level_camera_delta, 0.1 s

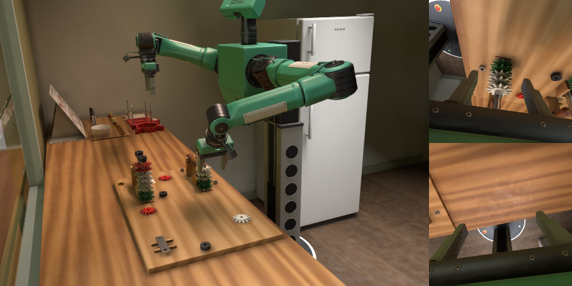R -295 269 1703, 0 100 0, -33 0 95, 110. L -27 457 1201, -15 89 43, -94 2 -35, 70. Base. Camera 580, -1 30 96, 100 4 0

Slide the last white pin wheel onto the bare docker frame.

R500500500500500500500 L524515454500505500500 B500500500
